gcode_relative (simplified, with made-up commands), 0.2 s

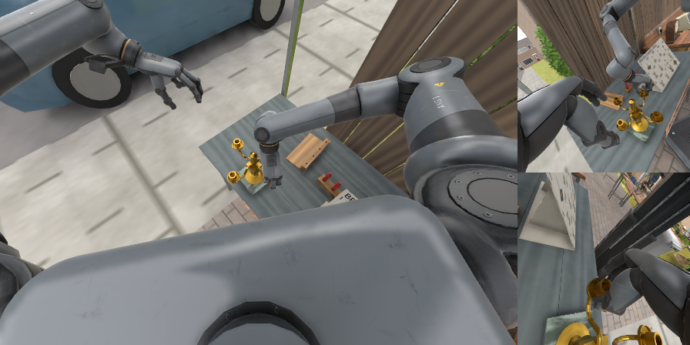R 355 -116 207, 5 3 -100, -100 5 -5, 34, tips 17 22 123, 26 72 125, 6 72 125, -13 40 66. L 554 128 447, -26 -19 -95, 0 98 -20, 67, tips 17 -5 124, 27 -88 125, 6 -88 125, -13 -41 67. Base. Head -11 66. Camera 109 -11 834, 40 -8 -91, -19 -98 0

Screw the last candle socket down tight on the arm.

T1 G91 G1 X-0.1 Y0.8 Z0.5 A-0.6 B-0.1 C22.7 S33.9
T2 G91 G1 X0.0 Y0.0 Z0.0 A0.0 B0.0 C0.0 S67.4
